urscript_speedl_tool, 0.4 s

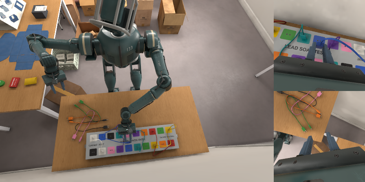R -458 783 348, -10 92 -37, -74 -32 -59, 43. L -19 949 56, 9 68 -73, -99 1 -11, 21. Base. Camera 1045, 4 91 41, 100 -4 0

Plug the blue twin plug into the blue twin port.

speedl(in_tool([0.000, 0.000, 0.000, 0.00, 0.00, 0.00]), a=5) # right
rq_move(156) # right
speedl(in_tool([0.020, 0.000, 0.022, -0.01, 0.03, -0.01]), a=5) # left
rq_move(255) # left
set_base([0.000, 0.000, 0.000])
